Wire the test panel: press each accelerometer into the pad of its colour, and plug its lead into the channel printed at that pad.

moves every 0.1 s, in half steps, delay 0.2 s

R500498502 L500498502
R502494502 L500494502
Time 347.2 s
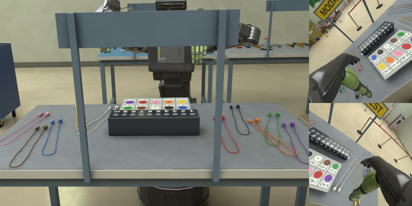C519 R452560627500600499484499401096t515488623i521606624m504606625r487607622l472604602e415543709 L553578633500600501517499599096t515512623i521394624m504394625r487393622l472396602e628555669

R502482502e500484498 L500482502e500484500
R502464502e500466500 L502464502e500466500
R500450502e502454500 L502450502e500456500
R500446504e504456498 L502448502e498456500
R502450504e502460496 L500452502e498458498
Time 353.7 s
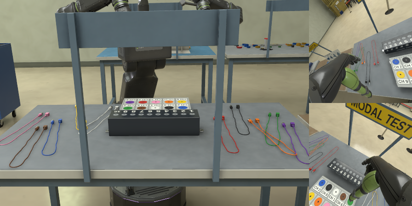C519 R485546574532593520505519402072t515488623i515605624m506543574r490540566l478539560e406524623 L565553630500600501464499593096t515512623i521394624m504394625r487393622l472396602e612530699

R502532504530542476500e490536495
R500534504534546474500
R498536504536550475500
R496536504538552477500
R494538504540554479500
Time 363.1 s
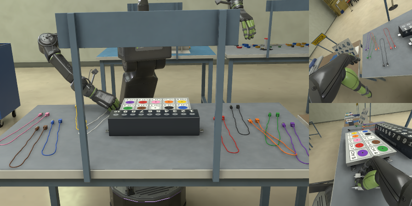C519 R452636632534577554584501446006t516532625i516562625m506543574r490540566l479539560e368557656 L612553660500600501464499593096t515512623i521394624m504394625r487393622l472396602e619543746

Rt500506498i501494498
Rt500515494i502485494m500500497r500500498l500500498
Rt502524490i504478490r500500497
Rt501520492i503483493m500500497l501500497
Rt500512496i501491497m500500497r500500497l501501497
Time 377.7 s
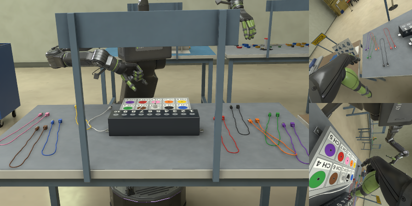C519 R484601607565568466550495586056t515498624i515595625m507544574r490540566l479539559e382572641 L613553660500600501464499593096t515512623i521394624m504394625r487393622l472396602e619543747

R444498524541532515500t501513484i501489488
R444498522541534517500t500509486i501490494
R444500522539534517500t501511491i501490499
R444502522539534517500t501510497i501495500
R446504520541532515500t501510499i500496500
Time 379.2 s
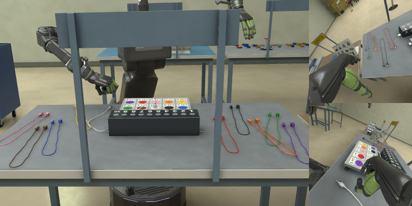C519 R446618622518594530598486486011t517528606i518564607m507544573r490540565l478539559e366548659 L612553660500600501464499593096t515512623i521394624m504394625r487393622l472396602e619543746

R484544505523520510500
R492538503512510505500
R498526504
hold
hold
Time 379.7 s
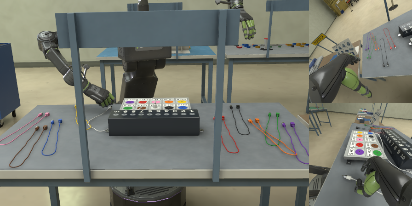C519 R442630624517586548594500466014t517526606i517567608m507544575r490540566l478539560e368554657 L612553660500600501464499593096t515512623i521394624m504394625r487393622l472396602e619543746

hold
hold
R500498500
hold
R502498500
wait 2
R500500506
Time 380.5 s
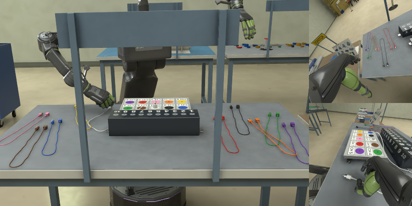C519 R442630623517587547594500467014t517526606i517567608m507544575r490540566l478539560e368555657 L612553660500600501464499593096t515512623i521394624m504394625r487393622l472396602e619543746

R504510522500496500500
R509522539500492500500
R513532545500492500500
R511534541500494500500
R506530527500496500500
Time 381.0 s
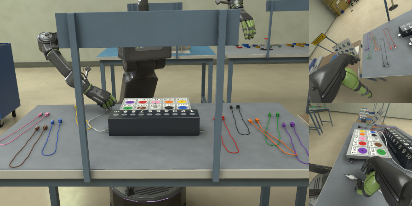C519 R443633628515587548595500469014t517526606i517567608m507544575r490540566l478539560e368555657 L612553660500600501464499593096t515512623i521394624m504394625r487393622l472396602e619543746

R503522512
R500512504
hold
hold
Rt500505500i500495500
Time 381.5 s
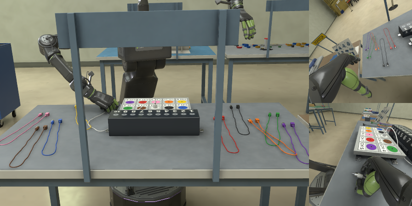C519 R445640634514586548596500472014t517526606i517567608m507544575r490540566l478539560e368559656 L612553660500600501464499593096t515512623i521394624m504394625r487393622l472396602e619543746

hold
hold
Ri501495500
Ri501495500
Rt500502500i501495500
Rt499503500i500495500
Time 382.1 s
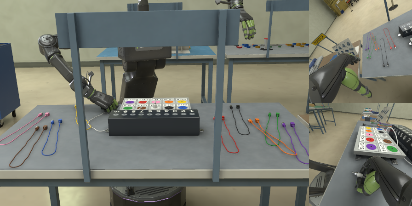C519 R445640633514587548596500472008t518530606i518563608m507544574r490540566l478539560e368559656 L612553660500600501464499593096t515512623i521394624m504394625r487393622l472396602e619543746

R500500500t499504500i500495500
Rt499500500i500499500
Rt501511494i502490493m500500498r500500498l501500498
Rt503521486i505481485m500500497r500500497l501500497
Rt504528480i506476479m500500497
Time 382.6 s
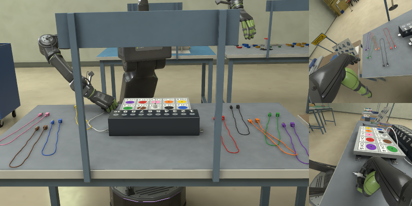C519 R445640633514587548596500472003t518532607i518557608m507544574r490540566l478539560e369559656 L612553660500600501464499593096t515512623i521394624m504394625r487393622l472396602e619543746

Rt503524485i505477483m500500497r500500497l501500497
Rt502520489i504480487m500500497r500500497
Rt502516492i504483490m500500497l501500498
Rt502516491i504483489m500500497r500500497l500500498
Rt502519488i504480486m500500497l500500498
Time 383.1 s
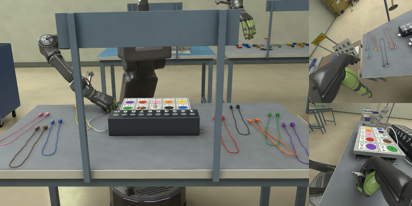C519 R445640633514587548596500472000t518535605i519557608m507544570r490540562l479539556e369559656 L612553660500600501464499593096t515512623i521394624m504394625r487393622l472396602e619543746

R500496502t503523484i505477482m500500497r500501497l500500498
R500474500498500500500t504526482i506475480m500500497r500501497l500501498
R504448496496498500500t504525482m500500497
R515418491484492497500t503522486i505478484m500500497r500501497l500501498
R525398486474488494500t502517489i504481487m500500497l500501498
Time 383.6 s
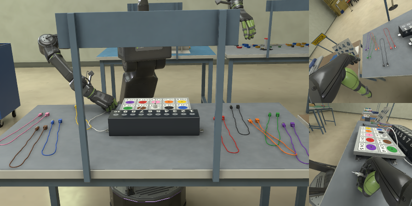C519 R445638633514587548596500472000t518535605i519557608m507544565r490541558l479540553e368557657 L612553660500600501464499593096t515512623i521394624m504394625r487393622l472396602e619543746

R529386482468486494500t502513492i503485490m500501498r500501498
R534384478466486493500t502515491i504484489r499501499l500501499
R538386475464484493500t503518489i504481487r499502500l500501500
R546390471463482491500t503521487i505479485m500501501
R559402466461482491500t503523484i505477482
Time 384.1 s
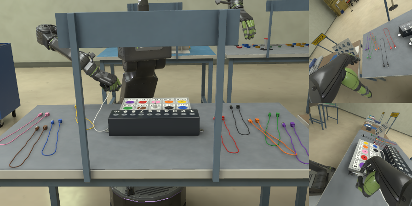C519 R451612628514595528598491483001t518535605i519557608m507545562r490542555l478541550e366545660 L612553660500600501464499593096t515512623i521394624m504394625r487393622l472396602e619543746

R573416459461482491500t504525482i506475480
R586436450461484491500t504526481i506474479e548586421
R596458447461484491500i506474478
R604476446461484491500
R606490446463484491500
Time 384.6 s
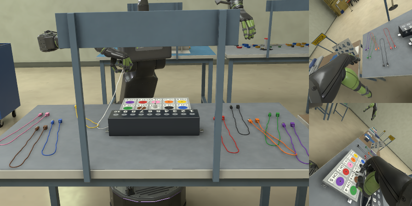C519 R469588617519598495598481505001t518536605i519557608m507546562r490543556l478542550e372557650 L612553660500600501464499593096t515512623i521394624m504394625r487393622l472396602e619543746

R606498446462484493500
R606502446464486493500
R604502448465486491500
R604502446465484491500
R605504444465484491500
